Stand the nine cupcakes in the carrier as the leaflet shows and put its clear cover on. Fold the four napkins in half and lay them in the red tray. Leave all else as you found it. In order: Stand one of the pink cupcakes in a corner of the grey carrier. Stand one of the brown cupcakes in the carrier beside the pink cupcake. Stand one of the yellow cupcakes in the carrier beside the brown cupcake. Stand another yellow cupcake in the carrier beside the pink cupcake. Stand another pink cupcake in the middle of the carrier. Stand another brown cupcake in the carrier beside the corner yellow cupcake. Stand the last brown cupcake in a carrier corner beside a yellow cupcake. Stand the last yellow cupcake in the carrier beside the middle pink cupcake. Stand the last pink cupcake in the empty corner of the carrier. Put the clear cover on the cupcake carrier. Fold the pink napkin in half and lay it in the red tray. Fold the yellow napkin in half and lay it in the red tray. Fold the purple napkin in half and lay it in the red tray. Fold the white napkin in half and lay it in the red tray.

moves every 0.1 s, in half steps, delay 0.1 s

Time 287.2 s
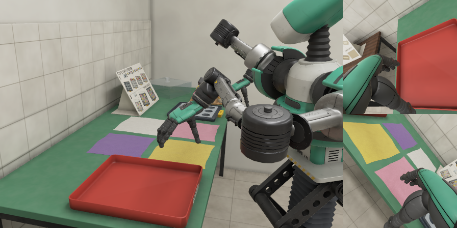C517 R584600625500600501401500487096t515488623i521606624m504606625r487607622l472604602e556512584 L507590476501600500599499513096t515512623i521394624m504394625r487393622l472396602e546550394

hold
L502498492500502500500
L505498476500506500500
L510498457500508500500
L512498442500512500500
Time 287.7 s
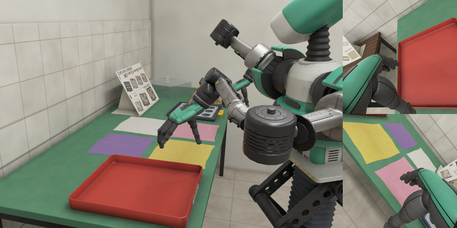C517 R584601625500600501401500487096t515488623i521606624m504606625r487607622l472604602e556512584 L507589473501600500599499511096t515512623i521394624m504394625r487393622l472396602e547550392

L517496425500516500500
L519494413500520500500
L522494404500522500500e582490406
L522494399500522500500e596488407
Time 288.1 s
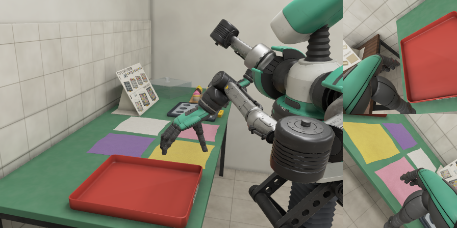C517 R584601625500600501401500487096t515488623i521606624m504606625r487607622l472604602e556512584 L510589458500600500600500499096t515512623i521394624m504394625r487393622l472396602e556551377

L524496398499522498500e606488412
L522496399499522498500e613490424
L522496399497522499500e618488436
L522494399498522501500e622484447
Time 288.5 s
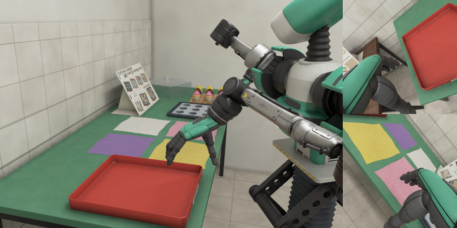C517 R584600625500600501401500487096t515488623i521606624m504606625r487607622l472604602e556512584 L515587435500600500598500482096t515512623i521394624m504394625r487393622l472396602e583548356

L524496398499524498500e624482458
L522496399499524498500
L521494397499522498500
L522496399499522498500
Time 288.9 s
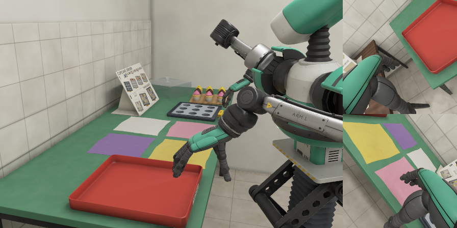C517 R584601625500600501401500487096t515488623i521606624m504606625r487607622l472604602e556513584 L520586414500600500594500466096t515512623i521394624m504394625r487393622l472396602e607544350

L522494399499524498500
L520494400500524500500
L520494400502524499500
L521496402501522497500
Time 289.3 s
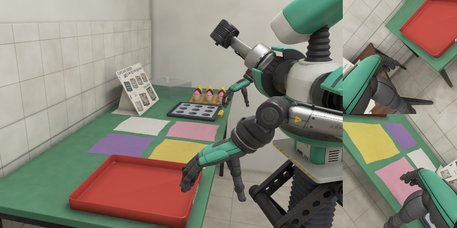C517 R584601625500600501401500487096t515488623i521606624m504606625r487607622l472604602e556513584 L524585394500600501588501452096t515512623i521394624m504394625r487393622l472396602e623541350

L519496410499522498500
L516496421500518500500
L512496437500516500500
L511498452499512498500
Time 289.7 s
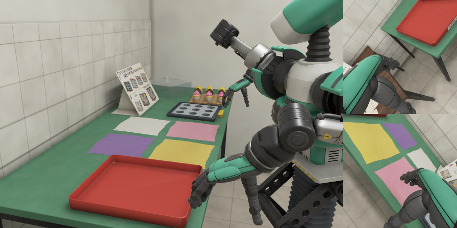C517 R584601625500600501401500487096t515488623i521606624m504606625r487607622l472604602e556513584 L527584377500600501581501442096t515512623i521394624m504394625r487393622l472396602e629540351

L506498471
L504498486500502500500
hold
hold
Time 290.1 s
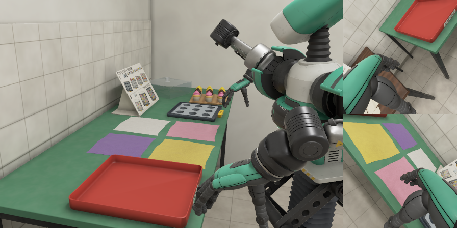C517 R584601625500600501401500487096t515488623i521606624m504606625r487607622l472604602e556513584 L528584373500600501579500439096t515512623i521394624m504394625r487393622l472396602e629540351

hold
R499498498
R498498492495498496500
R494498482489494490500e491494489
R490496471484488484500e484492481
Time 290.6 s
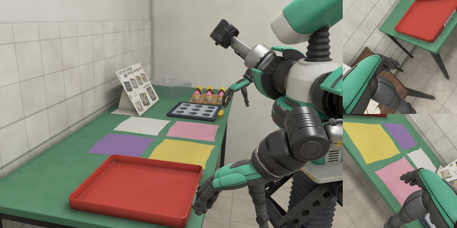C517 R584600624502600499401502486096t515488623i521606624m504606625r487607622l472604602e555512583 L528584373500600500579500439096t515512623i521394624m504394625r487393622l472396602e629540351

R488494460479484475500e478486471
R491490449474480467500e472482461
R497482446473476458500e467482452
R504474444474472448500e462486443
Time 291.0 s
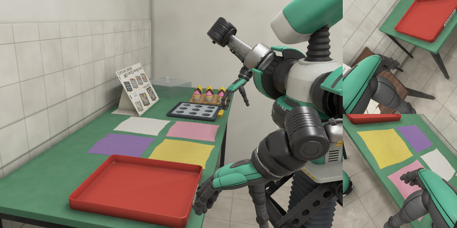C517 R583599616518598487404514475096t515488623i521606624m504606625r487607622l472604602e551510578 L528584373500600500579500439096t515512623i521394624m504394625r487393622l472396602e629540351

R513466451478470439500e460486435 L500500500
R519458461485466430500e461488430
R523446475492462423500e463490424
R522436490502460420500e464494419
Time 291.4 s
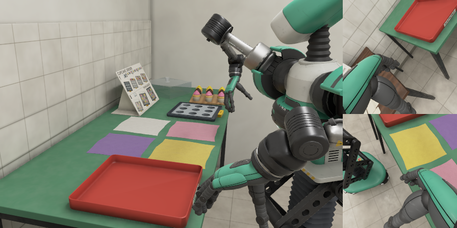C517 R587591606563576483428549450096t515488623i521606624m504606625r487607622l472604602e542507562 L528584373500600500579500439096t515512623i521394624m504394625r487393622l472396602e629540351

R515426505512456421500e468498417
R503418521518454424500e473500418 L500500500
R490414531525452428500e476506419
R476416537529450434500e481506421
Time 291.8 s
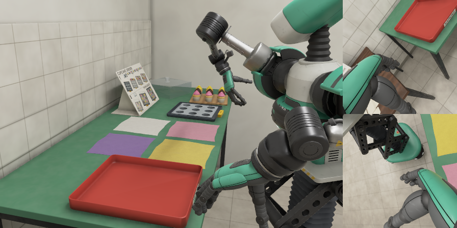C517 R591575609594532512480579443096t515488623i521606624m504606625r487607622l472604602e536506545 L528584373500600500579500439096t515512623i521394624m504394625r487393622l472396602e629540351

R462420538530450445500e485510427
R452426537530454452500e489510434
R448436530526458462500e493512444
R451450524522464471500e495510452
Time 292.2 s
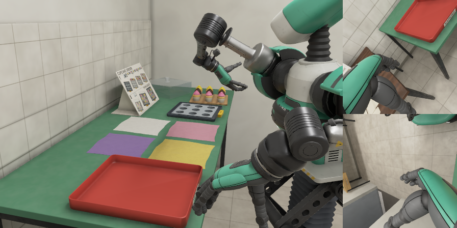C517 R583557617589491545528588462096t515488623i521606624m504606625r487607622l472604602e534508532 L528584373500600500579500439096t515512623i521394624m504394625r487393622l472396602e629540351

R459462517517472478500e498508464
R471474510513482486500e499504478
R484488505
hold
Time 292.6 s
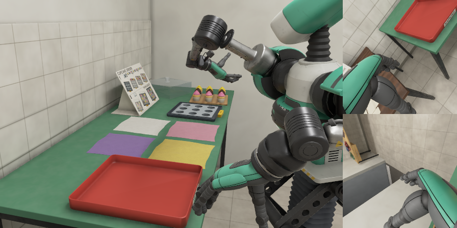C517 R575550620578475557545587477096t515488623i521606624m504606625r487607622l472604602e534509527 L528584373500600500579500439096t515512623i521394624m504394625r487393622l472396602e629540351

R501500502500500500500
hold
hold
R499494498503500494500e499502498
R499486498506500487500e498504501
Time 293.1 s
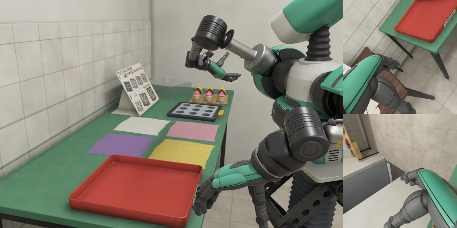C517 R574549621577474557546586478096t515488623i521606624m504606625r487607622l472604602e534509527 L528584373500600500579500439096t515512623i521394624m504394625r487393622l472396602e629540351

R496474498511500480500e495512499
R495464499514502473500e485534490
R495458499519502468500
R494456497519502466500
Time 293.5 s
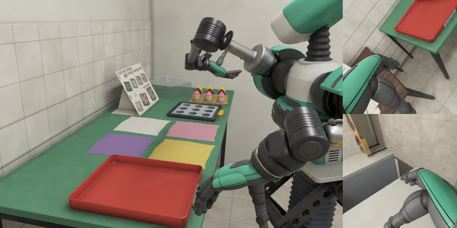C517 R573543620572457554558580485096t515488623i521606624m504606625r487607622l472604602e531515526 L528584373500600500579500439096t515512623i521394624m504394625r487393622l472396602e629540351

R494454497520502463500
R494456497520502463500
R491460496520502463500e486552499
R487464494518502464500
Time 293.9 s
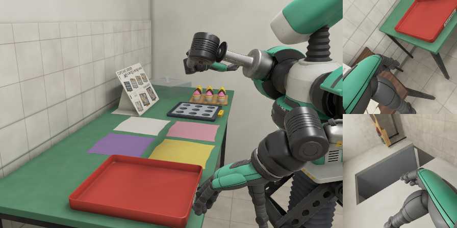C517 R572535619561436547574566493096t515488623i521606624m504606625r487607622l472604602e528524524 L528584373500600500579500439096t515512623i521394624m504394625r487393622l472396602e629540351

R481468491518500464500
R474470487518498464500
R462474483517492462500
R452478477516490463500e499550475
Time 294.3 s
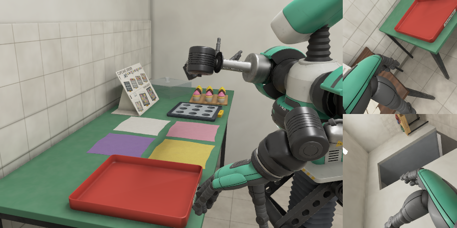C517 R567527617543418537589546500096t515488623i521606624m504606625r487607622l472604602e526534524 L528584373500600500579500439096t515512623i521394624m504394625r487393622l472396602e629540351

R442486472514488464500e503546470
R435492468514488464500e505546469
R429494465513488462500e508550470
R429496465513490462500e509548472
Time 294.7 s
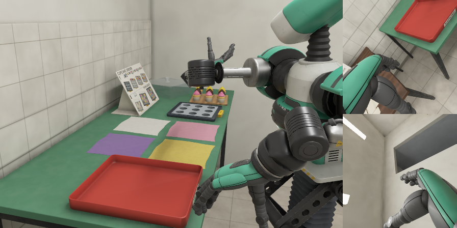C517 R555523611518406531597522511096t515488623i521606624m504606625r487607622l472604602e527544518 L528584373500600500579500439096t515512623i521394624m504394625r487393622l472396602e629540351

R438494469515490461500e509546481
R450494474515490461500
R455494475515492461500
R455494475516492463500
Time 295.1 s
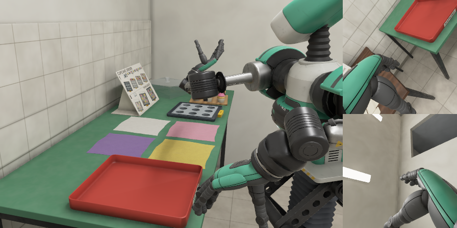C517 R541522605491403522598495519096t515488623i521606624m504606625r487607622l472604602e528554513 L528584373500600500579500439096t515512623i521394624m504394625r487393622l472396602e629540351

R453492474517492462500
R449492472516492463500e511534491
R448492470515492461500e511528491
R451492471515492461500
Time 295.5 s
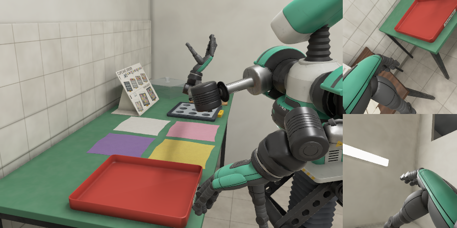C517 R531521599465407510592467522096t515488623i521606624m504606625r487607622l472604602e531562511 L528584373500600500579500439096t515512623i521394624m504394625r487393622l472396602e629540351

R451490471515492461500
R451492471516492463500
R453494472516492463500e511526496
R455498471515494461500e510524497
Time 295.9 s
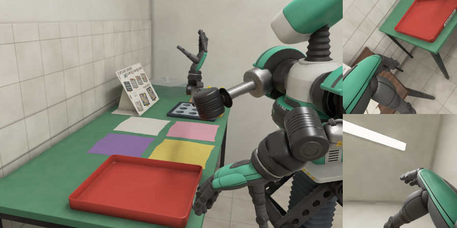C517 R518520592439421497577440522096t515488623i521606624m504606625r487607622l472604602e534570510 L528584373500600500579500439096t515512623i521394624m504394625r487393622l472396602e629540351

R453504467516494463500e513524495
R450510462516492463500e517528493
R447518452516492463500e526540489
R444528444517492462500e541566487
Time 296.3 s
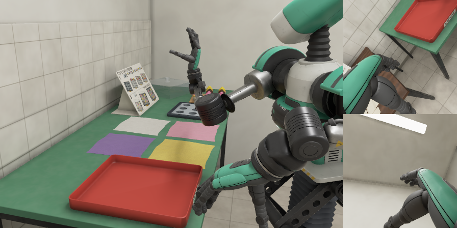C517 R509521585423438487560422518096t515488623i521606624m504606625r487607622l472604602e536573509 L528584373500600500579500439096t515512623i521394624m504394625r487393622l472396602e629540351

R443536438518492464500e558586492
R447542436518492464500e569590499
R451552436517492465500e576586504
R455558436517492465500e580580511
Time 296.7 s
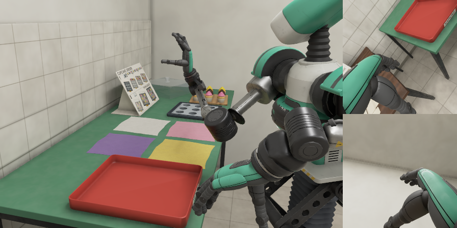C517 R496530571410465475534406509096t515488623i521606624m504606625r487607622l472604602e550593507 L528584373500600501579500439096t515512623i521394624m504394625r487393622l472396602e629540351

R459560438517490465500e584574521
R463560441516490463500e585568531
R466566441516490463500e588562539
R469574439516490463500e591556544
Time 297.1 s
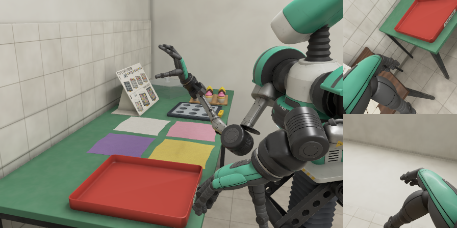C517 R488542560406488468512401501096t515488623i521606624m504606625r487607622l472604602e563603510 L528584373500600501579500439096t515512623i521394624m504394625r487393622l472396602e629540351

R469578439513490462500e589548552
R468578438513492462500e585540562
R468574438513492462500e576532574
R469570439516490463500e563520588
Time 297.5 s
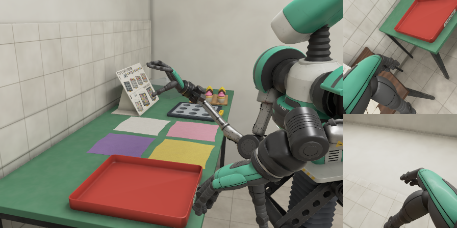C517 R481560545410519462483402490096t515488623i521606624m504606625r487607622l472604602e584615524 L528584373500600501579500439096t515512623i521394624m504394625r487393622l472396602e629540351

R470562441516490463500e544510595
R471554443516490463500e523500595
R468546442517488465500e502492594
R468538442518488467500e478486578
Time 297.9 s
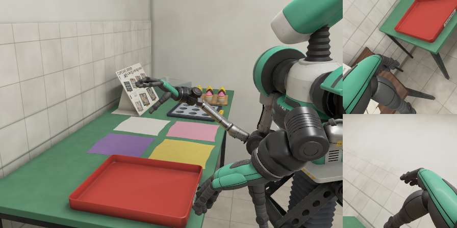C517 R475574533421546459460411478096t515488623i521606624m504606625r487607622l472604602e590615543 L528584373500600500579500439096t515512623i521394624m504394625r487393622l472396602e629540351

R470534445518488467500e460484551
R472528449518488467500
R475522454519488466500
R482520462519488466500
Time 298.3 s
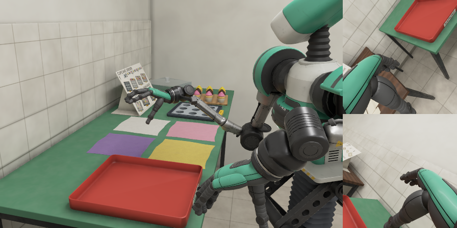C517 R471581523436565459445424465096t515488623i521606624m504606625r487607622l472604602e584613550 L528584373500600500579500439096t515512623i521394624m504394625r487393622l472396602e629540351

R490516471520486467500
R497514479522486471500
R502510487525486471500
R507508496526486473500
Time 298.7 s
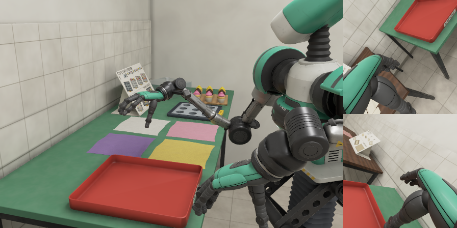C517 R469587516459585466433447448096t515488623i521606624m504606625r487607622l472604602e570606556 L528584373500600500579500439096t515512623i521394624m504394625r487393622l472396602e629540351

R511504503527484475500
R516504507527484475500
R519502509527484475500
R522502510526484473500
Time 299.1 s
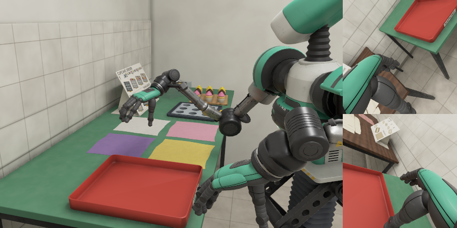C517 R472588517478596480432471433096t515488623i521606624m504606625r487607622l472604602e561599562 L528584373500600500579500439096t515512623i521394624m504394625r487393622l472396602e629540351

R522502510524484474500
R520502511524486477500
R515502510519488482500
R510500508514492487500e483476515
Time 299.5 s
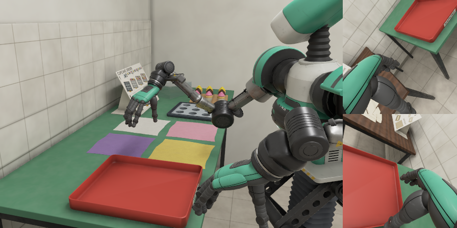C517 R477589519494600494436492423096t515488623i521606624m504606625r487607622l472604602e555594564 L528584373500600500579500439096t515512623i521394624m504394625r487393622l472396602e629540351

R505500504e494484513
hold
R500498500500500500500
R500500500
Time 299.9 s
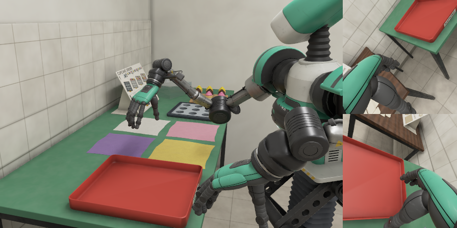C517 R478589521500600500439500421096t515488623i521606624m504606625r487607622l472604602e553590566 L528584373500600500579500439096t515512623i521394624m504394625r487393622l472396602e629540351

hold
hold
R502498496498498501500
R504496491498492501500
R505496485498486504500e499496505
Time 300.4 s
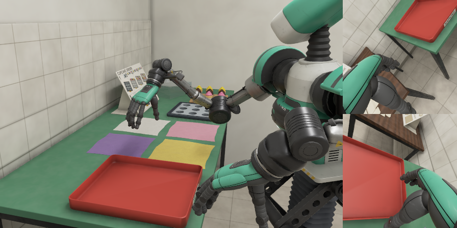C517 R479589521500600500439500421096t515488623i521606624m504606625r487607622l472604602e553590566 L528584373500600500579500439096t515512623i521394624m504394625r487393622l472396602e629540351

R506496478496482505500e500492512
R510494473494478506500e501492513
R514492469491472508500e501490513
R518492464489468509500e500490516
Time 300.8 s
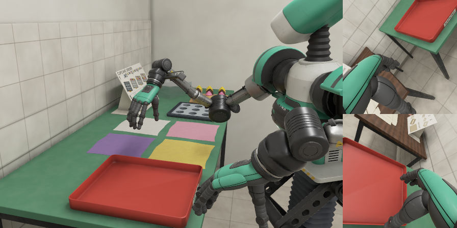C517 R480588516497600497451495413096t515488623i521606624m504606625r487607622l472604602e553589568 L528584373500600500579500439096t515512623i521394624m504394625r487393622l472396602e629540351

R521490457486464508500e501486518
R527488454483462507500e499484519
R528484453480460509500e500482521
R535484452477460509500e503482521
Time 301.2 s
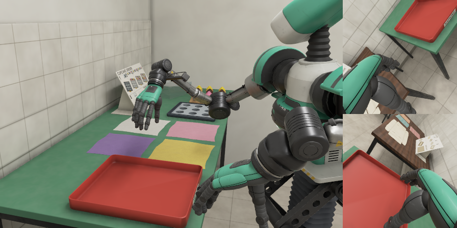C517 R485586507493599486475484404096t515488623i521606624m504606625r487607622l472604602e553586572 L528584373500600500579500439096t515512623i521394624m504394625r487393622l472396602e629540351

R537482453473460509500e504480523
R540478453470460508500e506478526
R541476455466462506500e504476527
R541470460464466505500e505474529
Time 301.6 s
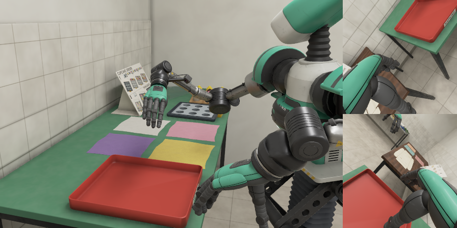C517 R492582496493594466503466406096t515488623i521606624m504606625r487607622l472604602e554581577 L528584373500600500579500439096t515512623i521394624m504394625r487393622l472396602e629540351

R537468464458472504500e510474529
R533464469456478500500e511474531
R524460477455486498500e513472530
R514462485453496495500e513470530
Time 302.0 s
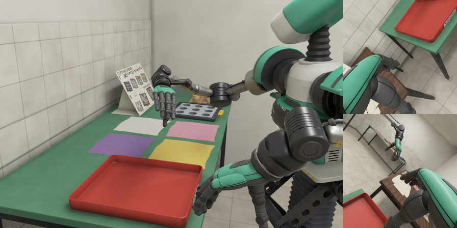C517 R500575488500580440520442421096t515488623i521606624m504606625r487607622l472604602e556575583 L528584373500600501579500439096t515512623i521394624m504394625r487393622l472396602e629540351

R498458492452506493500e518470531
R475456489453522495500e518476527
R451454480457540497500e515490517
R438460474464554498500e514502508
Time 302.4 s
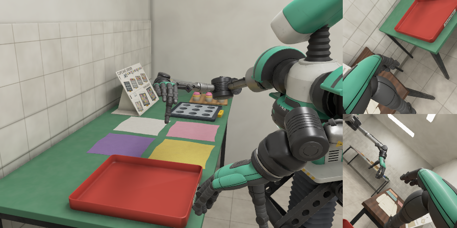C517 R497566485495558418512419442096t515488623i521606624m504606625r487607622l472604602e559571588 L528584373500600500579500439096t515512623i521394624m504394625r487393622l472396602e629540351

R432468479471558498500e514510504
R431476489479560496500e513512502
R433488504484562493500e513512502
R430488523487562486500e511510503
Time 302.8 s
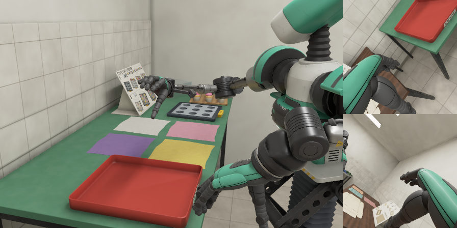C517 R484560482467544416493411456096t515488623i521606624m504606625r487607622l472604602e561572588 L528584373500600500579500439096t515512623i521394624m504394625r487393622l472396602e629540351

R428482544489558485500e507502505
R434480553493548483500
R443488554498538480500
R453496551500532477500e502494503
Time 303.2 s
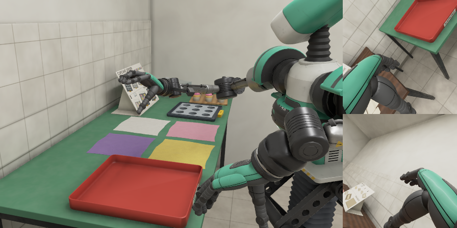C517 R469557490442544431469410469096t515488623i521606624m504606625r487607622l472604602e562572589 L528584373500600501579500439096t515512623i521394624m504394625r487393622l472396602e629540351

R466508545505526474500e501496502
R478522538513520471500e501496502
R482534533522514471500e498492504
R486544531531510470500e491486501
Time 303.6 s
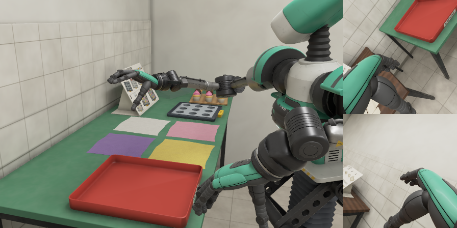C517 R461560499439557445448419473096t515488623i521606624m504606625r487607622l472604602e562570590 L528584373500600500579500439096t515512623i521394624m504394625r487393622l472396602e629540351

R495554531539504468500e486480499
R507554528544496468500e487478501
R520552526544488468500e486478499
R528548523540482470500
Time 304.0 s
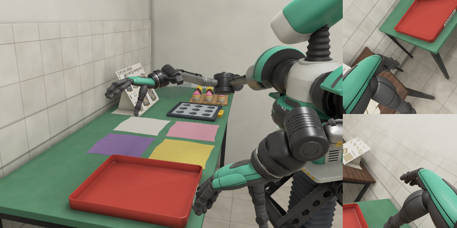C517 R461571506453580464432441457096t515488623i521606624m504606625r487607622l472604602e560567590 L528584373500600500579500439096t515512623i521394624m504394625r487393622l472396602e629540351

R535546524538478471500
R537546527534478471500
R536542530529480471500e492478502
R534538531525482471500e492478502
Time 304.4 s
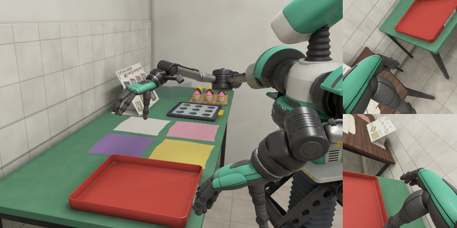C517 R468581512475595482430470435096t515488623i521606624m504606625r487607622l472604602e558563590 L528584373500600500579500439096t515512623i521394624m504394625r487393622l472396602e629540351

R532530530522482473500e494480501
R530524527517484478500e496486500
R525514523513488483500e498488501
R519512517509490488500e498492501
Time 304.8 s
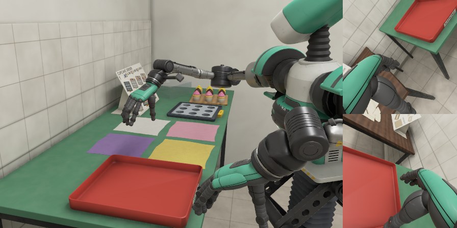C517 R475588518494600496435492424096t515488623i521606624m504606625r487607622l472604602e557559591 L528584373500600500579500439096t515512623i521394624m504394625r487393622l472396602e629540351

R512504509505494493500
R506504506
hold
hold
